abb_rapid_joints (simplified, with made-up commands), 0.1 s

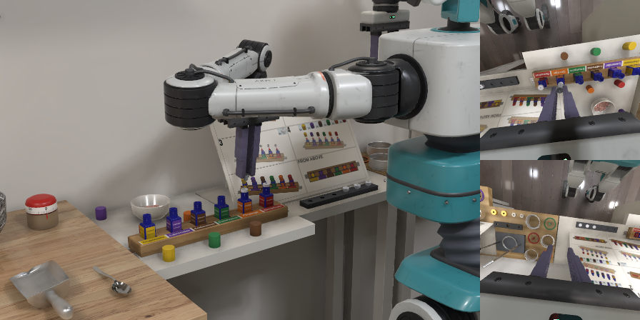R joints 116 40 -91 94 -69 104 -123, 450 -190 261, 0 0 -100, 0 100 0, 38. L joints 89 69 -82 127 87 -91 59, 389 279 110, 14 0 -99, -2 100 -1, 15. Torso joints 380. Base. Camera -768 1040 554, 80 -52 -29, -55 -84 -2
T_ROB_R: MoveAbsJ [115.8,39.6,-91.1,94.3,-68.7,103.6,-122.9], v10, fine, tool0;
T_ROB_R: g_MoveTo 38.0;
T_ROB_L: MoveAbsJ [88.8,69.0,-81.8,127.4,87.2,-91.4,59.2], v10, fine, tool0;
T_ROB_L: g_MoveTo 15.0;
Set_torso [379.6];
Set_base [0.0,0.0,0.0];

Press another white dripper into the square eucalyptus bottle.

T_ROB_R: MoveAbsJ [115.8,39.5,-91.1,94.3,-68.8,103.6,-122.9], v10, fine, tool0;
T_ROB_L: MoveAbsJ [87.3,76.1,-81.2,125.4,86.8,-90.2,50.4], v300, fine, tool0;
T_ROB_L: g_MoveTo 0.0;
Set_base [0.0,-0.1,0.0];
